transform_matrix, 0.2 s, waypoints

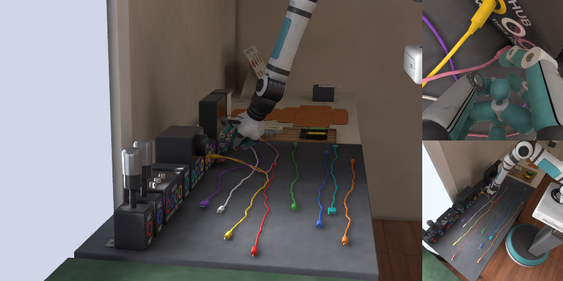R 672 9 46, 48 -27 -84, -24 -96 17, 25, tips 0 17 125, 25 -8 147, 15 22 146, 16 -10 102, 22 8 79. Base. Camera 359 1984 519, 19 -96 -21, -98 -19 0
matrix: 0.844 -0.239 0.480 0.672 -0.119 -0.956 -0.268 0.009 0.523 0.170 -0.835 0.046; gripper: 0.025; thumb: 0.000 0.017 0.125; index: 0.025 -0.008 0.147; middle: 0.015 0.022 0.146; ring: 0.016 -0.010 0.102; little: 0.022 0.008 0.079
base: 0.000 0.000 0.000

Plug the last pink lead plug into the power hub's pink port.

matrix: 0.861 -0.268 0.432 0.679 -0.163 -0.951 -0.264 0.012 0.481 0.157 -0.862 0.033; gripper: 0.038; thumb: 0.000 0.033 0.096; middle: 0.015 0.021 0.147; ring: 0.012 -0.017 0.093; little: 0.020 0.006 0.094
